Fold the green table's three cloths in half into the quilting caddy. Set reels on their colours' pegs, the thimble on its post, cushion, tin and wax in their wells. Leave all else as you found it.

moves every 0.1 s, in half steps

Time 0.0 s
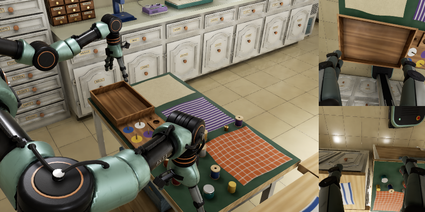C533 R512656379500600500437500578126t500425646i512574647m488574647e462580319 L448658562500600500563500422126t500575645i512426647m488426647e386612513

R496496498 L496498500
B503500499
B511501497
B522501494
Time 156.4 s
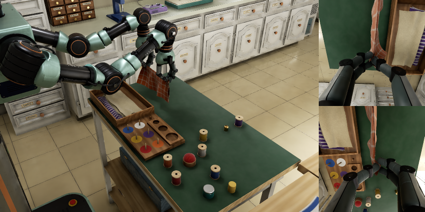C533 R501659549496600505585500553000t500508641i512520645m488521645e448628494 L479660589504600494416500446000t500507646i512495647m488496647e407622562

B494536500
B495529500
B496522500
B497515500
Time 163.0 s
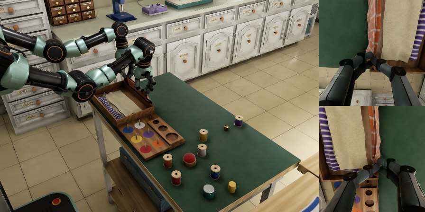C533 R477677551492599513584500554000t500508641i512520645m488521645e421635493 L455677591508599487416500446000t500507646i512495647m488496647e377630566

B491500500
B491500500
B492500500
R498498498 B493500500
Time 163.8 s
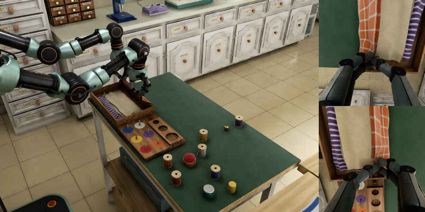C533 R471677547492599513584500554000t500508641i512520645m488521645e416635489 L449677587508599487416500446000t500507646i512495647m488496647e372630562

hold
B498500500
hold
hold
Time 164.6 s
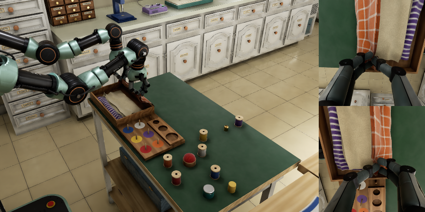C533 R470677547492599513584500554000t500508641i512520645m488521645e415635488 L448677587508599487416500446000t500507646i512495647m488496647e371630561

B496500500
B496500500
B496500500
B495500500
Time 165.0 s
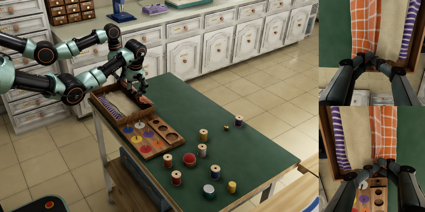C533 R468677546492599513584500554000t500508641i512520645m488521645e413635488 L447677586508599487416500446000t500507646i512495647m488496647e369630560

B495500500
B495500500
B495500500
B495500500
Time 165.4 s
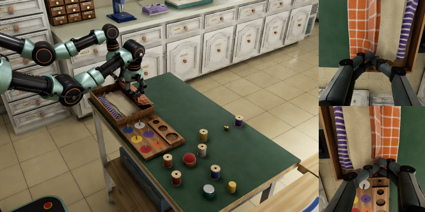C533 R467677544492599513584500554000t500508641i512520645m488521645e411635486 L445677584508599487416500446000t500507646i512495647m488496647e367630559

B495500500
B495500500
B496500500
B497500500
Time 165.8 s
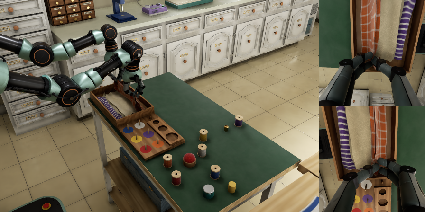C533 R465677543492599513584500554000t500508641i512520645m488521645e410635485 L443677583508599487416500446000t500507646i512495647m488496647e366630558

B497500500
B497500500
hold
hold
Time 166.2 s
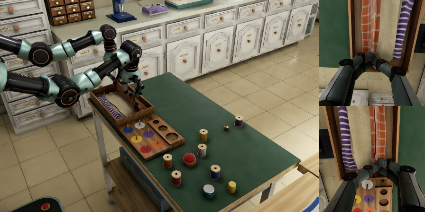C533 R464677543492599513584500554000t500508641i512520645m488521645e409635485 L442677583509599487416500446000t500507646i512495647m488496647e365630558

hold
hold
hold
hold
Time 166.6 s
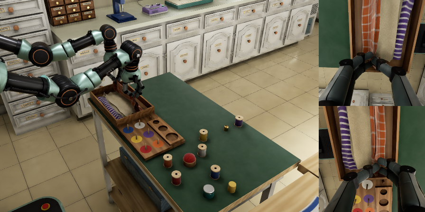C533 R464677543492599513584500554000t500508641i512520645m488521645e409635485 L442677583508599487416500446000t500507646i512495647m488496647e365630558

hold
hold
R502496500 L500496500
R506494503 L504494504
R509492505 L509492505
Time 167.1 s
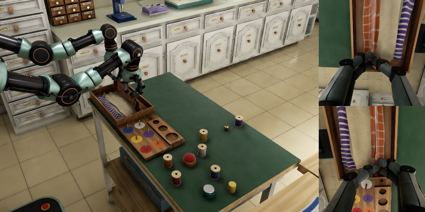C533 R465676543492599513584500554000t500508641i512520645m488521645e410634485 L443676583508599487416500446000t500507646i512495647m488496647e366629558

R509492505 L509492505
R509492507 L509492507
R511492507 L509492507
R509494505 L509492505
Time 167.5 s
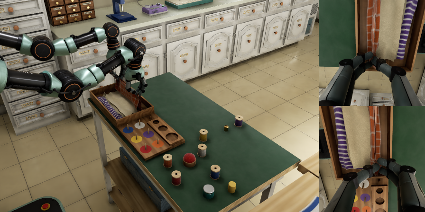C533 R468675545492599513584500554000t500508641i512520645m488521645e412630486 L446675585508599487416500446000t500507646i512495647m488496647e368624560

R504494504 L506494503
R500500500 L500500500
R496506498502500500500 L494506497
R493510495 L491510495
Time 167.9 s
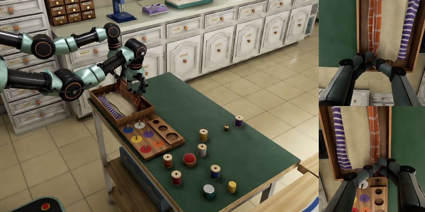C533 R468676545492599513584500554000t500508641i512520645m488521645e413629486 L446676585508599487416500446000t500507646i512495647m488496647e368622561

R491512493 L491512495
R489514493 L489512493
R487514493 L487512493
R487512491500500502500 L485514492498500498500
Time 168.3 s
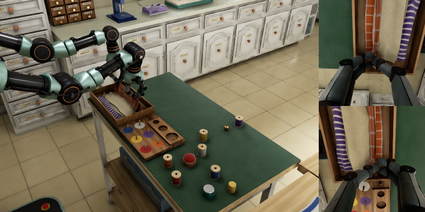C533 R467679544492599514584500554000t500508641i512520645m488521645e411632485 L445679584509599487416500446000t500507646i512495647m488496647e367626560

R485512490 L485512490
R485512490502500500500 L482514488
R482512488 L482512488
R480512488 L480512488
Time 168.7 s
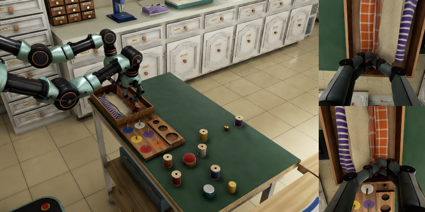C533 R463682542491599514584500554000t500508641i512520645m488521645e408637483 L441683582509599486416500446000t500507646i512495647m488496647e364632557

R480512488 L480512488
R480512488500500502500 L480512488498500500500
R482512488 L480512488
R482512488 L480512488
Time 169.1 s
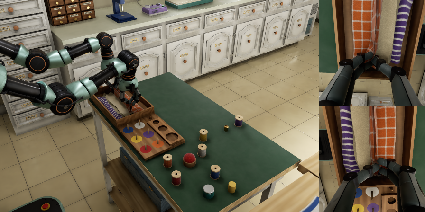C533 R460686540490598515584500554000t500508641i512520645m488521645e405641482 L438686580509598485416500446000t500507646i512495647m488496647e361637555

R482512488 L482510486500500498500
R480512486 L482510488
R482510488502500500500 L480510488
R483508490 L481510490498500500500
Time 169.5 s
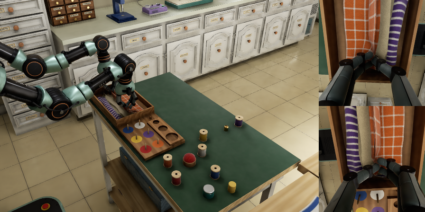C533 R456688537490598516584500554000t500508641i512520645m488521645e401645480 L434688577510598485416500446000t500507646i512495647m488496647e357642552

R485508490 L485508490
R485506490500500502500 L485508492
R485506492 L487506491
R487506491 L487504491
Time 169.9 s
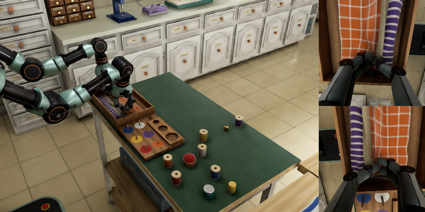C533 R453690536490598516584500554000t500508641i512520645m488521645e398648478 L431690576510598484416500446000t500507646i512495647m488496647e355645550

R489504493 L489502493
R493500495 L493502495
L496500496
hold
hold
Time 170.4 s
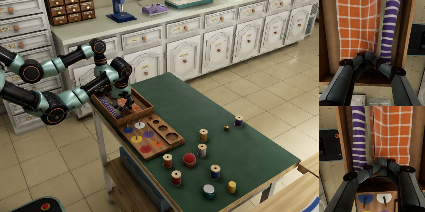C533 R452691535490598516584500554000t500508641i512520645m488521645e396649478 L430691575510598484416500446000t500507646i512495647m488496647e354646548

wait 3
Rt500509493i500487495m500488496 Lt500477486i500517490m500518490
R498496500502500500500t500493500i500494498m500494498 L496498498498500498500t500493494i500503496m500503496
Rt500477504i500501501m500501501 Lt500511499i500487499m500487499
R496498498t500472505i500505502m500504502 L494496497498500498500t500518500i500482500m500482500
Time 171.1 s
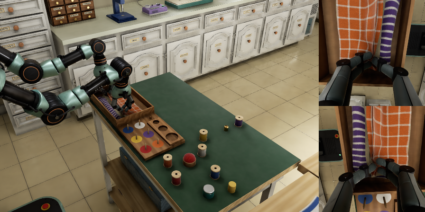C533 R452691535490598517584500554006t500495643i512518645m488519645e396649478 L430691575511598483416500446003t500511644i512490645m488490646e353646549

R496498496502500502500t500474504i500507502 L494496497498500498500t500520501i500481501m500479500
R498496498 L494498497498500498500t500511501i500489501m500488501
R498496498 L494496497498500498500i500496500m500495500
R498496498502500500500 L494496497498500498500
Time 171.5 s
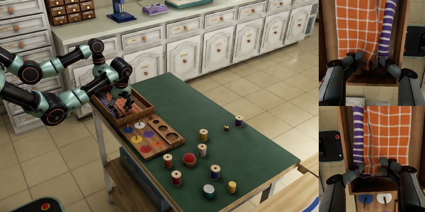C533 R452690535489598518584500554031t500475645i512524647m488524647e396649477 L429690574512597481416500446033t500526646i512476647m488475647e352647548

L494498497498500498500t500499500m500501500
R498496498502500502500 L494498497498500498500
hold
L498496498498500498500
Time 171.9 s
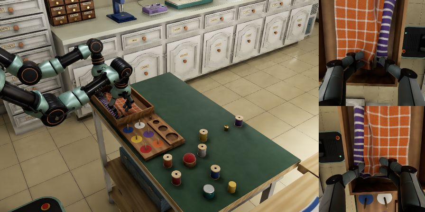C533 R452690535488597519584500554032t500475645i512524647m488524647e397650477 L428690574513597480416500446032t500525646i512476646m488476647e351648548

hold
hold
hold
R498490498e502492500 L498490498e502490502
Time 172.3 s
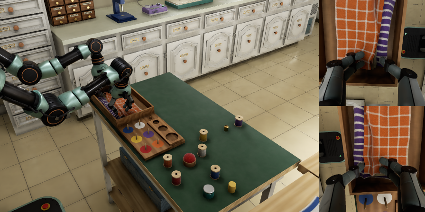C533 R452690535488597519584500554032t500475645i512524647m488524647e397650477 L428690574513597479416500446032t500525646i512476646m488476647e351648549

R498478498e502480500 L498478498e502478502
R498466498e502466500 L498466498e502466502
R498454498e504458502 L498454498e502458502
R498448498e504456502 L498448498e504456502
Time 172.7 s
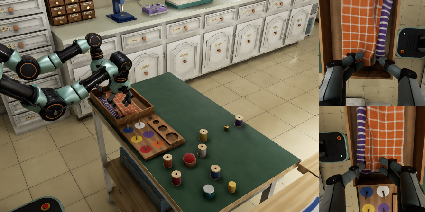C533 R452682535488597519584500554032t500475645i512524647m488524647e397643477 L428682574513597479416500446032t500525646i512476646m488476647e351642549

R498452500e504456502 L498452498e504456502
R498458500e504458500 L498458498e502458502
R498458498e504458500 L498460498e502458502
R498458498e504458500 L498458498e502458502
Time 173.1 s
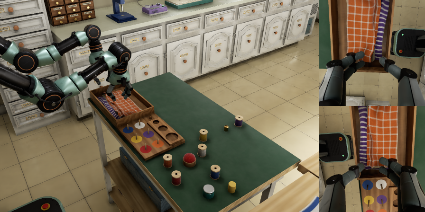C533 R452672535488597519584500554032t500475645i512524647m488524647e397634477 L428672574513597479416500446032t500525646i512476646m488476647e351633549

R498460498e504458500 L498458498e502458502
R498458498e504458500 L498456500e502456504
R498460498e504458500 L498460500e502458504
R498458498e504458500 L498458500e502456504
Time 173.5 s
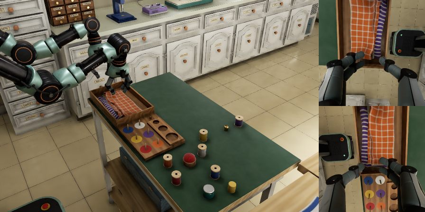C533 R452663535488597519584500554032t500475645i512524647m488524647e397626477 L428663574513597479416500446032t500525646i512476646m488476647e351624549

R498458498e504458500 L498460498e502456502
R498460498e504458500 L498460498e502458502
R498468498e502460498 L498468498e500458502
R498482498e502470498 L498480498e500470502
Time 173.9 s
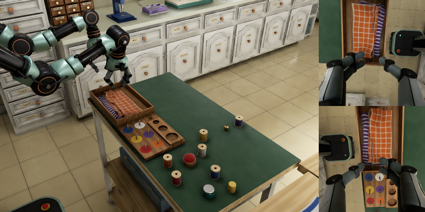C533 R452656535488597519584500554032t500475645i512524647m488524647e396617477 L428656574513597479416500446032t500525646i512476646m488476647e351616549

hold
hold
hold
hold
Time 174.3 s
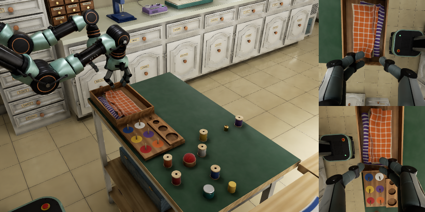C533 R452656535488597519584500554032t500475645i512524647m488524647e396615476 L428656574513597479416500446032t500525646i512476646m488476647e351614549

hold
B502500500
B508501500
B518501500
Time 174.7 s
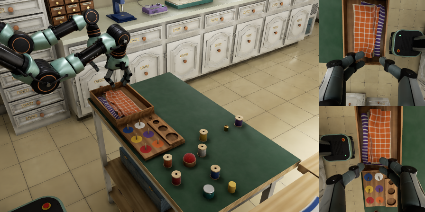C533 R453655536488597519584500554032t500475645i512524647m488524647e398615477 L429655574514597479416500446032t500525646i512476646m488476647e352614549

B529502499
R507502505 B538503499
B546504499
B550504499
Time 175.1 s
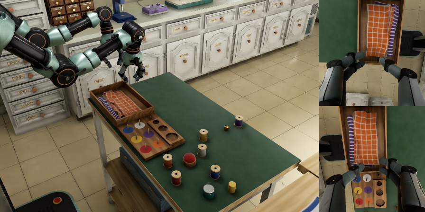C533 R468656547488597519584500553032t500475645i512524647m488524647e411615487 L444656586513597479416500446032t500525646i512476646m488476647e365614559

B553504499
B555504499
B554504498
B551503498
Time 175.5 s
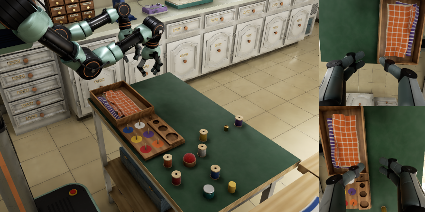C533 R487656561488597519585500553032t500475645i512524647m488524647e429615501 L464656600513597479415500447032t500525646i512476646m488476647e384614573

B547503499
B542503500
B533503499
B523502499
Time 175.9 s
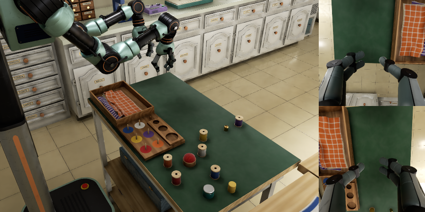C533 R502656571488597519585500553032t500475645i512524647m488524647e444615512 L478656610513597479415500447032t500525646i512476646m488476647e399614584

B513501500
hold
hold
hold
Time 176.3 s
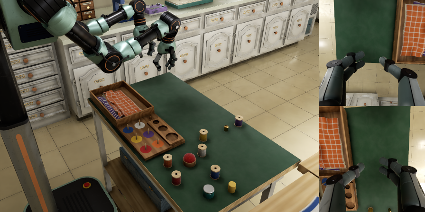C533 R502655571488597519585500553032t500475645i512524647m488524647e446616514 L479655610513597479415500447032t500525646i512476646m488476647e401615586

hold
hold
hold
hold
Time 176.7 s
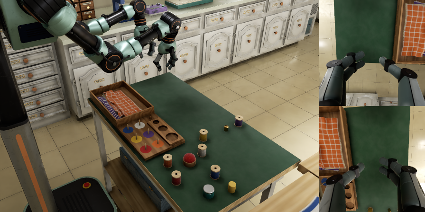C533 R503656572488597519585500553032t500475645i512524647m488524647e447615514 L479656611513597479415500447032t500525646i512476646m488476647e402614586

hold
hold
hold
R508498483t500494500i500506500m500507500 L489498509t500506500i500494500m500493500
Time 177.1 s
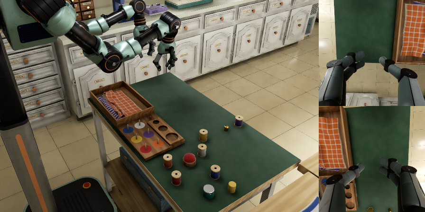C533 R503656571488597519585500553032t500475645i512524647m488524647e447615514 L479656611513597479415500447032t500525646i512476646m488476647e402614586

R516500468498500498500t500488500i500512500m500512500 L480498522502500502500t500515500i500486500m500485500
R519500459 L475498527504500504500t500522500i500478500m500478500
R523500453496500498500 L471498530t500526500i500474500m500474500
R526500447496500496500 L467498532504500502500t500527500i500472500m500474500
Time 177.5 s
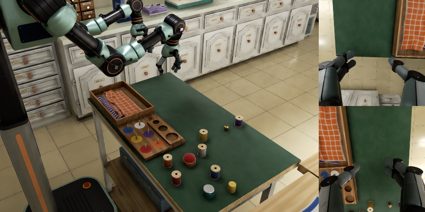C533 R508656562490598516585500553054t500463645i512535647m488535647e449617509 L473656617512598481415500447082t500550646i512451647m488451647e399616589

R529502440496500496500 L462498537506500503500t500527499i500477500m500472499
R529504438496500496500 L462498537504500504500t500518500i500483500m500479499
R531506436496500496500 L460498539504500504500i500489500
R532508432496500496500 L458498541506500503500t500505500i500493500
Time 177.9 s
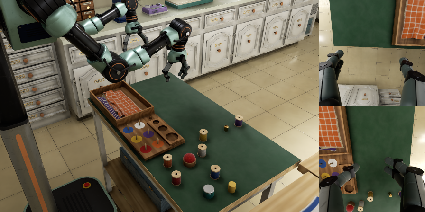C533 R515658548492599513585499553055t500463645i512536647m488535647e453619500 L465656626509598485415500447126t500573646i512429647m488426646e394618594

R532508432496498498500 L457498541506500503500t500504499
R532508430494498497500 L455498544504500504500t500502499
R532510430494500497500 L455498542504500504500
R532512430496500496500 L455500542507500505500
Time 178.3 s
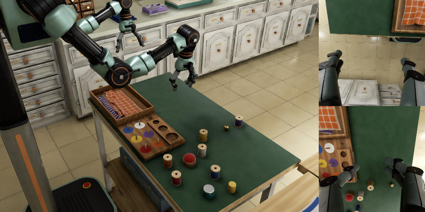C533 R523660533494599509584500554055t500463645i512536647m488535647e458619489 L456656636507599489415500447126t500575645i512426647m488426646e388620600

R532514430496500496500 L454500540506500503500
R532518430496500496500 L454502536506500503500
R530520432494500497500 L452506534506498503500
R529522436494500497500 L451508532504498504500
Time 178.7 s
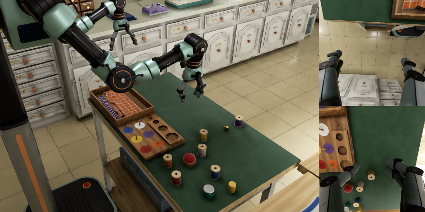C533 R530665517496600505584500554055t500463645i512536647m488535647e462618479 L446657644504600494416501446126t500575645i512426647m488426646e380621604

R527524438496500496500 L451512530504500504500
R524524443496500496500 L453514526504500504500
R522526445496500496500 L454512523504500504500
R520524449498500496500 L458512521504500504500
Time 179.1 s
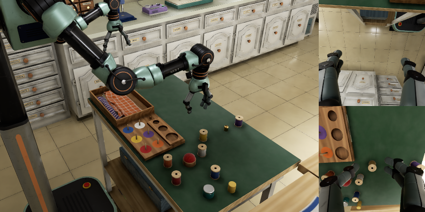C533 R536671505498600502584500554055t500463645i512536647m488535647e464617472 L436660650502600497416500446126t500575645i512426647m488426646e372623608

R519522454498500496500 L462512519504500504500
R517518458496500496500 L466510516504500502500
R512516466 L471508511502500502500
R506508481 L483504506
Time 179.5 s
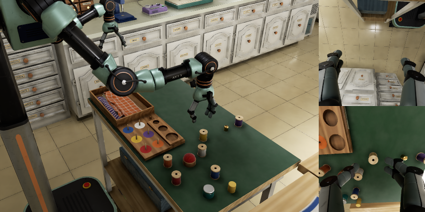C533 R539675497500600500584500554055t500463645i512536647m488535647e465616468 L429662653500600500416500446126t500575645i512426647m488426646e365623610

hold
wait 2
L498498500
hold
R496498500 L496500502
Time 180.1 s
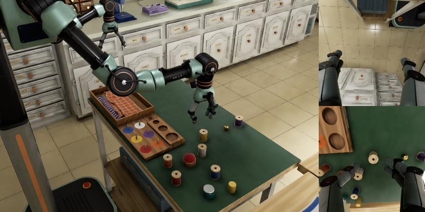C533 R539675496500600500584500554055t500463645i512536647m488535647e465616467 L429663653500600500416500446126t500575645i512426647m488426646e365623611

hold
R498498500
L498498500502500500500
hold
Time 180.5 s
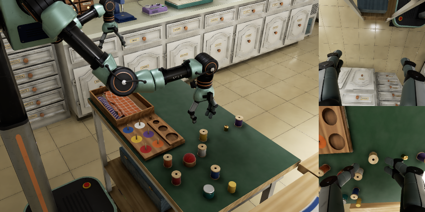C533 R539675497500600500584500554055t500463645i512536647m488535647e465616467 L429663654500600500416500446126t500575645i512426647m488426646e365623611

hold
R500504498
R503514494 L498498498
R507520491
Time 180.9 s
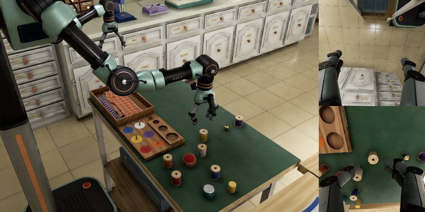C533 R540678496500600500584500554055t500463645i512536647m488535647e465615468 L429663654500600500416500446126t500575645i512426647m488426646e365623611

R507524491
R505526493
R502530496
R500530498
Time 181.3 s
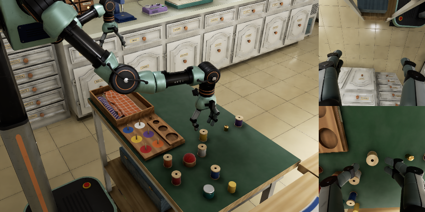C533 R542684495500600500584500554055t500463645i512536647m488535647e466615469 L429663654500600500416500446126t500575645i512426647m488426646e365624611

R498530498500498498500
R498528500
R498528500
R498522500
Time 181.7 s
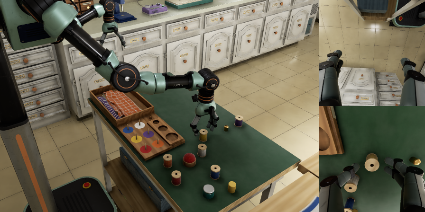C533 R542691495500600500584500554055t500463645i512536647m488535647e467614472 L429663654500600500416500446126t500575645i512426647m488426646e365624610

R496518498
hold
R498500500
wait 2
Rt500504500i500496500m500496500
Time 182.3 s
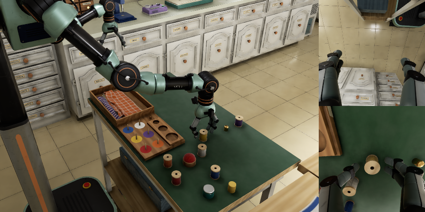C533 R542693495500600500584500554055t500463645i512536647m488535647e467614473 L429663654500600500416500446126t500575645i512426647m488426646e365624610

Rt500505500i500495500m500495500
Rt500505500i500495500m500495500
Rt500505500i500495500m500495500
Rt500505500i500495500m500494500
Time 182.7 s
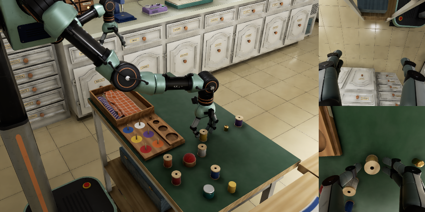C533 R542693495500600500584500554045t500468645i512531647m488530647e467614473 L429663654500600500416500446126t500575645i512426647m488426646e365624611

Rt500505500i500495500m500494500
Rt500505500i500495500m500494500
Rt500505500i500495500m500494500
Rt500505500i500495500m500494500
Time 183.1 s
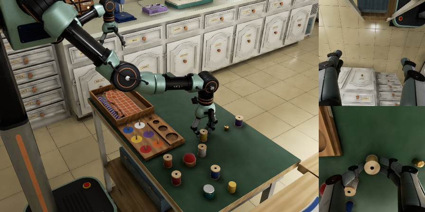C533 R542693495500600500584500554032t500474645i512525647m488523647e467614473 L429663654500600500416500446126t500575645i512426647m488426646e365624611

Rt500505500i500495500m500494500
Rt500502500i500495500m500494500
Rt500499500i500495500m500499500
Rt500503499i500498499m500497499
